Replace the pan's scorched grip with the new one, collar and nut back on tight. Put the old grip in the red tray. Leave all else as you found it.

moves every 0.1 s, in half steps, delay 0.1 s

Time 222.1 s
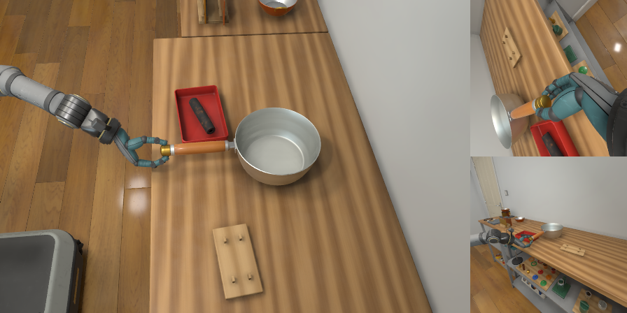C553 R464697400599500512506587450021t513521604i520556605m505555605e345682442

R499498498502500499500t501511497i499494499
R499500498513500503500i499493499m500495498
R499500498530500504500t501511497i499493498
R499500496553500506500m500494498
R499498496575500509500t501512497
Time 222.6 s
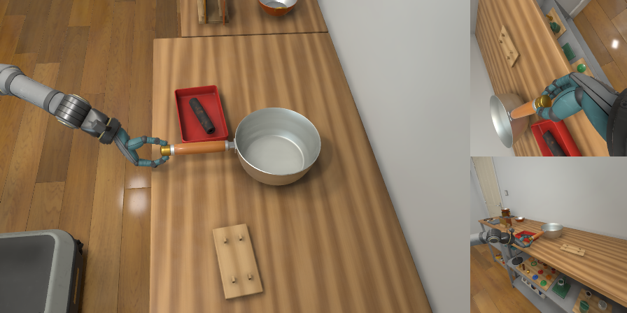C553 R464697400599500512505590456020t513522604i520555606m506555605e345680442

R501498496600500510500e537416461
R501498496618500514500t502514496i499493498m499494497
R501500496628500513500t503516496i499492498m499493497
R499498498632500514500e555424419
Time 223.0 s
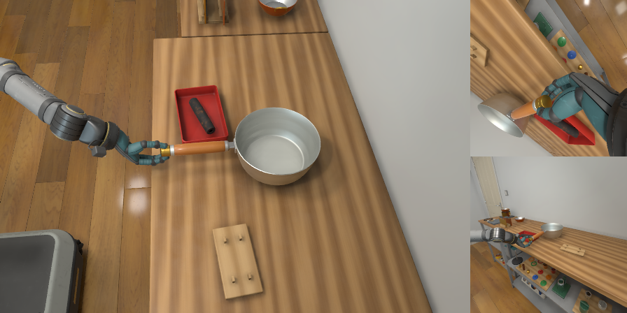C553 R464697399599500511499600509020t512522604i520555605m505555605e351666436

R499498498632500514500
R499498498632498514500
R501498498632498514500
R499500498632498514500e552490416
